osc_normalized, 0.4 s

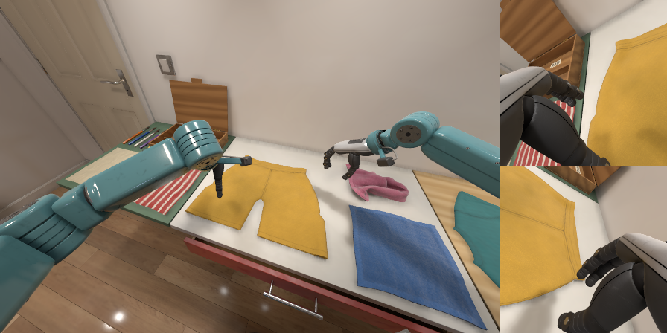R 512 -384 254, 0 0 -100, 91 42 0, 49, tips 15 15 124, 21 79 126, 4 79 126. L 539 4 271, 0 0 -100, -100 0 0, 96, tips 15 12 123, 21 -106 124, 4 -106 125. Base. Head -12 42. Camera 177 -19 635, 73 -15 -67, -21 -98 0

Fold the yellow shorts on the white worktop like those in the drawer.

[0.000, 0.000, 0.000, 0.000, 0.000, 0.000, -0.03, 0.000, 0.000, 0.000, 0.000, 0.000, 0.000, 0.000, 0.000, 0.000, 0.000, 0.000, 0.000, 0.000, 0.000, 0.000, -1.00, 0.000, 0.000, 0.000, 0.000, 0.000, 0.000, 0.000, 0.000, 0.000, 0.279, -0.210, 0.132, 0.000, 0.000]
